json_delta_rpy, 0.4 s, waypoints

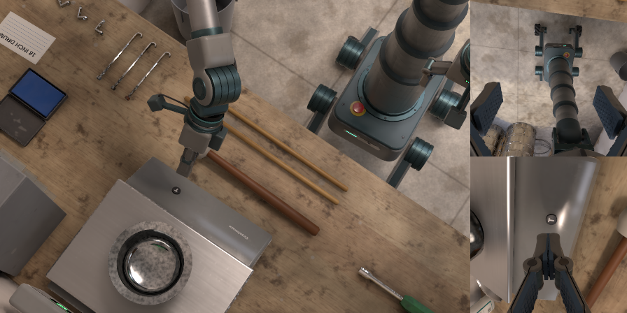R 647 -262 131, 51 -3 -86, -85 -15 -50, 0. L 371 94 372, 0 0 -100, 0 -100 0, 96. Camera 915 1 1403, -25 -15 -96, -52 85 1

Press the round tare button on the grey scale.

{"right": {"position": {"x": -4.9, "y": -2.4, "z": -4.7}, "rotation": {"roll": -0.1, "pitch": 0.3, "yaw": 0.0}}, "left": {"position": {"x": 0.2, "y": 0.3, "z": -0.3}, "rotation": {"roll": 0.0, "pitch": -0.1, "yaw": 0.0}}}
